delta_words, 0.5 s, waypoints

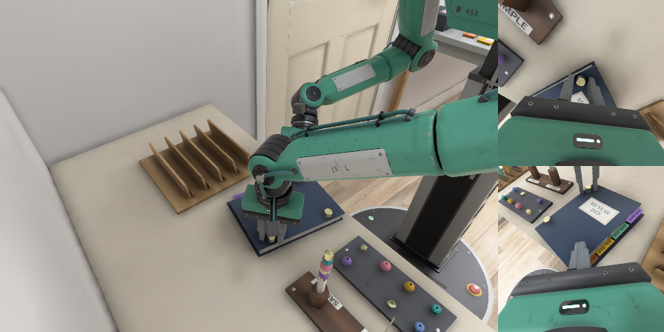R 110 576 593, -16 56 -81, -98 0 20, 0. L 35 576 417, 0 100 1, -97 0 24, 27. Base. Camera 617, -1 67 74, 100 2 0

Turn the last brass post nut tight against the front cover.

R down 4 tipaway 1 L right 0 ccw 63 B500500500
